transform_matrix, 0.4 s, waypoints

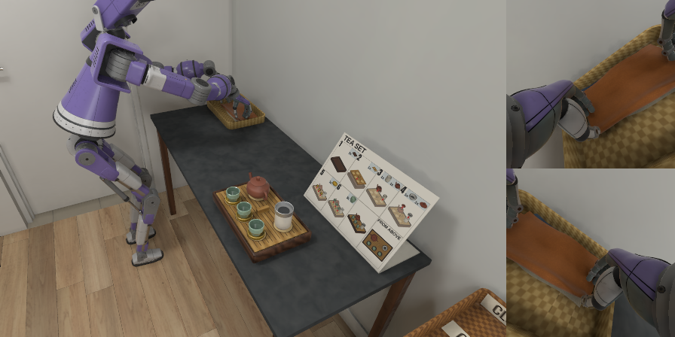R 640 -24 804, -9 0 -100, 100 1 -9, 30, tips 15 24 124, 21 69 125, 4 69 125, -13 70 122. L 636 182 806, -9 0 -100, -100 -2 9, 30, tips 15 -24 124, 21 -70 125, 5 -70 126, -13 -70 122. Base. Camera -65 -1518 1636, 38 72 -59, 89 -45 3
right matrix: -0.011 0.996 -0.090 0.640 1.000 0.010 -0.005 -0.024 -0.004 -0.090 -0.996 0.804; gripper: 0.030; thumb: 0.015 0.024 0.124; index: 0.021 0.069 0.125; middle: 0.004 0.069 0.125; ring: -0.013 0.070 0.122
left matrix: 0.017 -0.996 -0.090 0.636 -1.000 -0.017 0.001 0.182 -0.002 0.090 -0.996 0.806; gripper: 0.030; thumb: 0.015 -0.024 0.124; index: 0.021 -0.070 0.125; middle: 0.005 -0.070 0.126; ring: -0.013 -0.070 0.122
base: 0.000 0.000 0.000

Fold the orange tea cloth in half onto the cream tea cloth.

right matrix: -0.012 1.000 -0.006 0.599 1.000 0.012 0.003 -0.029 0.003 -0.006 -1.000 0.892; index: 0.021 0.069 0.126; ring: -0.013 0.070 0.121
left matrix: 0.011 -1.000 0.002 0.600 -1.000 -0.011 0.000 0.187 0.000 -0.002 -1.000 0.893; index: 0.021 -0.069 0.125; ring: -0.012 -0.070 0.122
